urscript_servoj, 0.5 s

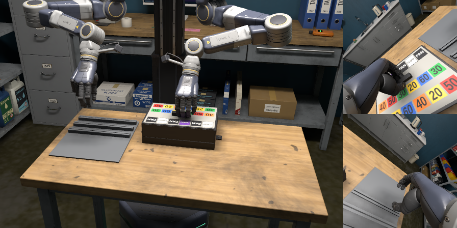R joints 52 89 -99 115 50 -68 71, 479 -170 1035, 0 0 -100, 100 1 0, 45, tips 15 17 124, 23 76 125, 6 77 126, -10 40 66, -22 39 59. L joints 53 84 -114 126 32 -68 87, 403 144 980, -1 -2 -100, -100 6 1, 9, tips 16 -33 124, 22 -58 125, 4 -57 125, -13 -56 122, -28 -54 109. Torso joints 664. Base. Camera 1526 317 1566, -87 -16 -46, -19 98 0
servoj([0.9111, 1.5455, -1.7241, 2.0032, 0.8732, -1.1831, 1.2470]) # right
rq_move(136) # right
set_thumb([0.015, 0.017, 0.124]) # right
set_index([0.023, 0.076, 0.125]) # right
set_middle([0.006, 0.077, 0.126]) # right
set_ring([-0.010, 0.040, 0.066]) # right
set_little([-0.022, 0.039, 0.059]) # right
servoj([0.9178, 1.4600, -1.9860, 2.2007, 0.5630, -1.1820, 1.5230]) # left
rq_move(231) # left
set_thumb([0.016, -0.033, 0.124]) # left
set_index([0.022, -0.058, 0.125]) # left
set_middle([0.004, -0.057, 0.125]) # left
set_ring([-0.013, -0.056, 0.122]) # left
set_little([-0.028, -0.054, 0.109]) # left
set_torso([0.664])
set_base([0.000, 0.000, 0.0000])

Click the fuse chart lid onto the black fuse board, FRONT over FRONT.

servoj([0.9145, 1.5488, -1.7206, 2.0110, 0.8746, -1.1870, 1.2495]) # right
set_middle([0.006, 0.077, 0.125]) # right
servoj([0.9075, 1.5596, -1.8631, 2.2454, 0.7305, -1.2296, 1.4977]) # left
rq_move(193) # left
set_thumb([0.016, -0.024, 0.124]) # left
set_index([0.022, -0.068, 0.125]) # left
set_middle([0.004, -0.068, 0.125]) # left
set_ring([-0.013, -0.068, 0.122]) # left
set_little([-0.028, -0.067, 0.109]) # left
set_base([0.000, 0.000, 0.0001])
